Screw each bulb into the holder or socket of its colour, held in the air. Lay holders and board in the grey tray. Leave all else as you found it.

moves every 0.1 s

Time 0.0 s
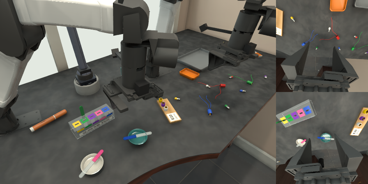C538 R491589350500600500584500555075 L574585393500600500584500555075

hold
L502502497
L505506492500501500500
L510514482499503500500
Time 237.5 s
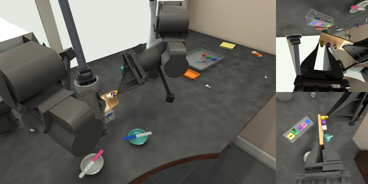C538 R478579337540571558585448505008 L485581354412546495485461409020

L508494500508496501500
L509493500507496501500
L506495500505497501500
hold
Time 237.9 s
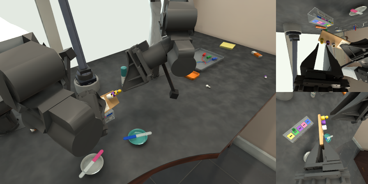C538 R478579337540571558585448505008 L488579354412546495490469405020

hold
hold
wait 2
L508497500503498500503
L519496501506495499500
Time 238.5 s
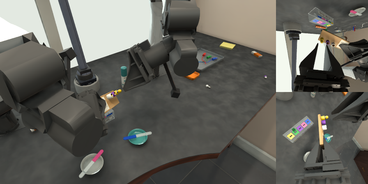C538 R478579337540571558585448505008 L490578354412547494491471405023

L537498503508489496500
L553502505509484492500
L563506508508480490500
L568508510508479489500
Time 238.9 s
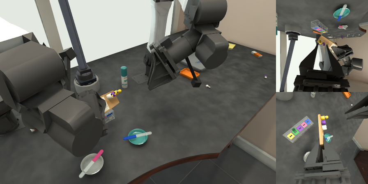C538 R478579337540571558585448505008 L510580356419556482510482402023

L570509512508479489500
L570509514507479489500
L571509517507480489500
L571509519507480489500
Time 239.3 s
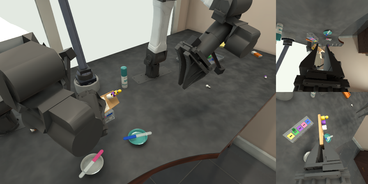C538 R478579337540571558585448505008 L537583361436569468533487406023

L570509521507481489500
L570510523506481489500
L570510525506482489500
L571510527506483489500
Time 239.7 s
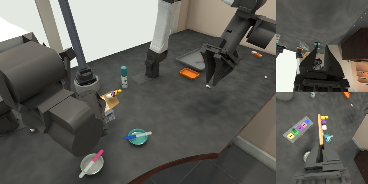C538 R478579337540571558585448505008 L563587369456580460552487416023

L570509529507484489500
L571510531507485489500
L571510533507486488500
L570510536508486488500
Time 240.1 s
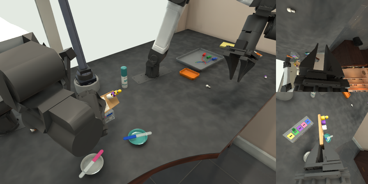C538 R478579337540571558585448505008 L590590381476589461566485426023

L569509538508487489500
L569510540509488489500
L567510541509489490500
L565511543510489490500
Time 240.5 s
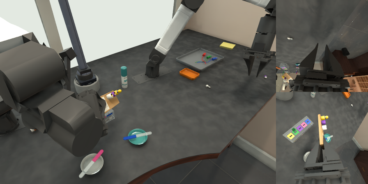C538 R478579337540571558585448505008 L616594395495595469574483435023

L562511545511489491500
L559511546511489492500
L555512545511488494500
L552514545511486495500
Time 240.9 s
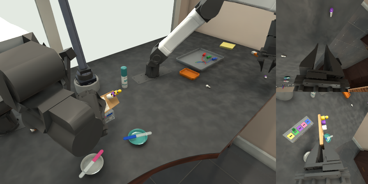C538 R478579337540571558585448505008 L639598412509598483582483445023

L547517543511485496500
L538519537509486497500
L524522525506490499500
L512522513
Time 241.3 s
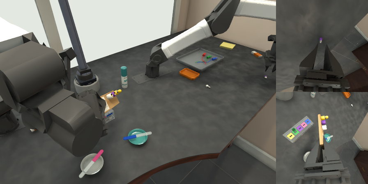C538 R478579337540571558585448505008 L652605424515599495589485456023

L503515505
L501507502
hold
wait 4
L499505501
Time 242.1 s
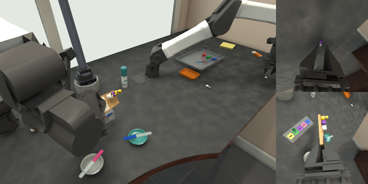C538 R478579337540571558585448505008 L652608425514599495589485456023

L499508501501499500500
L500510501
L501510502
L501508500
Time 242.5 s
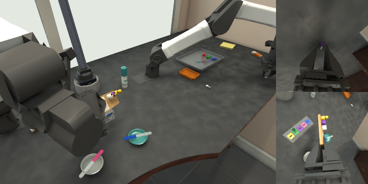C538 R478579337540571558585448505008 L652611425514599496589486457023

L500506501
hold
L500502500
hold
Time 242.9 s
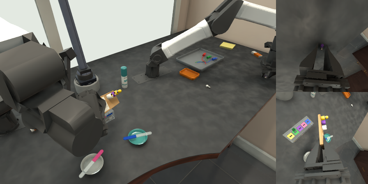C538 R478579337540571558585448505008 L652613425514599496589485457023

L501501501500500500484
hold
hold
hold
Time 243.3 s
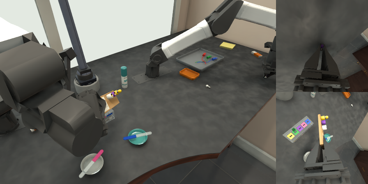C538 R478579337540571558585448505008 L652613425514599496589486457009

hold
L501500500500500500497
L501500500500500500504
hold
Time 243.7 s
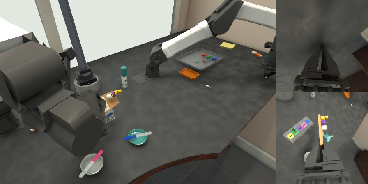C538 R478579337540571558585448505008 L652613425514599496589485457009

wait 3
R503503512502500499500 L499493501
R505507521502499499500 L498483499
R504506519 L490470490501502500500
L480462482502505500500
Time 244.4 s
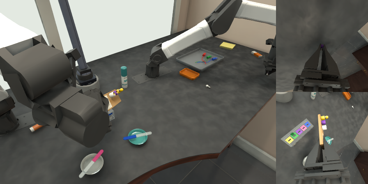C538 R479581342540570559585448505008 L651607424514599496589486456009

L469463471504508500500
R500498501501500499500 L460471464505509499500
L453479459505511499500
L450483459505511498500
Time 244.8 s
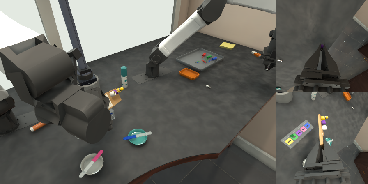C538 R479581343540570559585447505008 L637595411515599500583488446009

L446487459505512498500
L443488460505512497500
L441490462505512496500
L441490464505512495500
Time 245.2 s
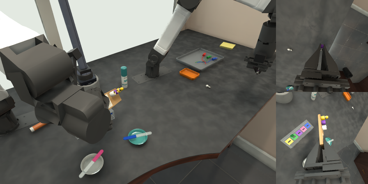C538 R479581343540570559585447505008 L616591396519598503573488432009

L440491465504512494500
L440491467503512494500
L439492469503512494500
L441493473502512494500
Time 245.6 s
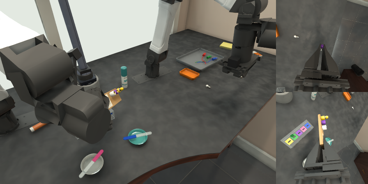C538 R479581343540570559585447505008 L594588383526596504560487421009

L442492475501512493500
L443492477500512493500
L444492478500511493500
L444492479499511493500
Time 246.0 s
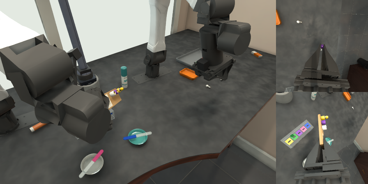C538 R479581343540570559585447505008 L572585373534594499546483413009

L444492480498512493500
L445493482498512493500
L444493484497512494500
L443493485497512494500
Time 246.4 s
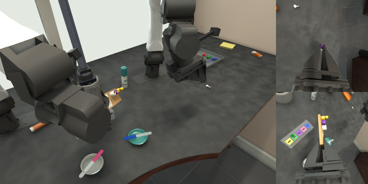C538 R479581343540570559585447505008 L550582366541591491530477408009

L443493486496513494500
L442493487495513494500
L441492487494514494500
L439493488493515494500
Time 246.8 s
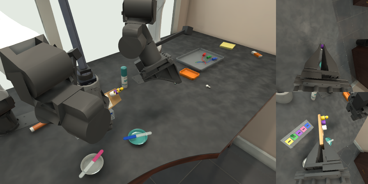C538 R479581343540570559585447505008 L528580361545587477512469406009

L437494489492515495500
L436495490491515496500
L435497490491515497500
L437500491492514498500
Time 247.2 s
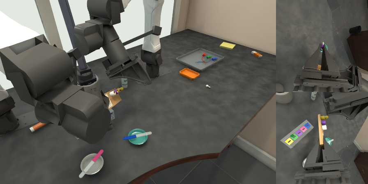C538 R479581343540570559585447505008 L504578357543581459492459409009

L449505494494509499500
L466508497497505500500
L483506498
L493503499
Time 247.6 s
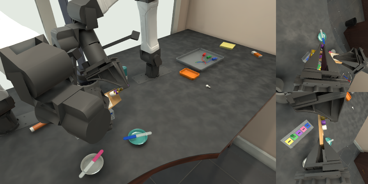C538 R479581343540570559585447505008 L490580355539579452484455412009

hold
hold
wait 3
L496502499499498500500
L492504499498496501500
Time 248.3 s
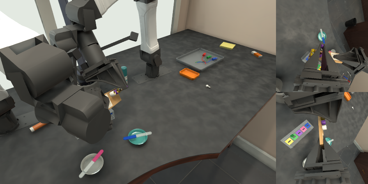C538 R479581343540570559585447505008 L488581355539578452485454412009

L491505499
L492504500
L494503500
L494502499499500500500
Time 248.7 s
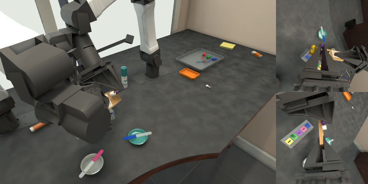C538 R479581343540570559585447505008 L485582355540578452487453413009

L496501499494503499500
L497500499487506500500
L498500498482508500500
L499499498481509500500
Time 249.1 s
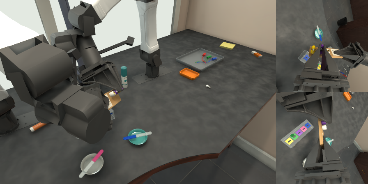C538 R479581343540570559585447506008 L485582355537569437479440423009

L500498499480510500500
L502498499481510500500
L505497499487506500500
L506495500494503500500
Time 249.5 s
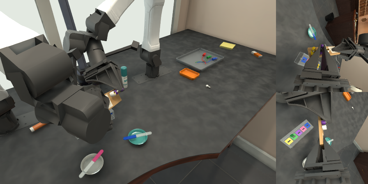C538 R479581343540570559585447505008 L486582354529555422472426438009

L505496501
hold
L503498500
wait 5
L503498500499499499511
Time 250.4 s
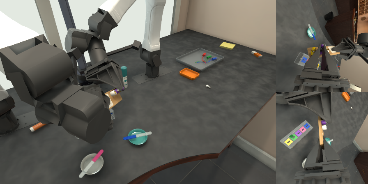C538 R480581343540569560584447505008 L486581354528554421472426439009

hold
L502499500499499500500
L502499501
L506497501500499500500
